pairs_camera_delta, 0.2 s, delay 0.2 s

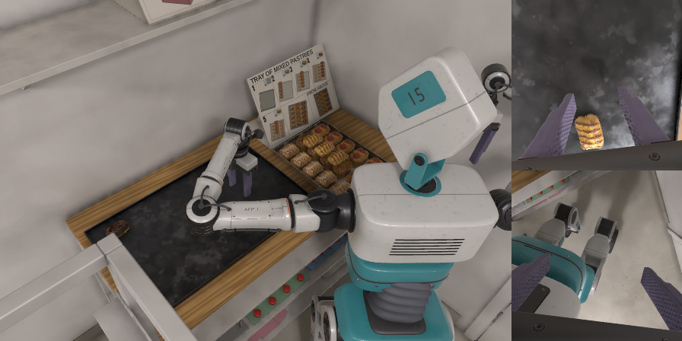R 583 -34 1248, -14 79 60, 97 0 22, 128. L -54 57 1445, 1 70 72, 72 49 -48, 60. Base. Camera 1183, 0 -70 -72

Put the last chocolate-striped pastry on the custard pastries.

R: position x=+0 y=+0 z=+0 rotation rx=+0.0 ry=+0.0 rz=-0.1 | L: position x=-82 y=+50 z=-15 rotation rx=-0.4 ry=-1.1 rz=-0.6 | base forward=+0 left=+0 turn_left=+0.0
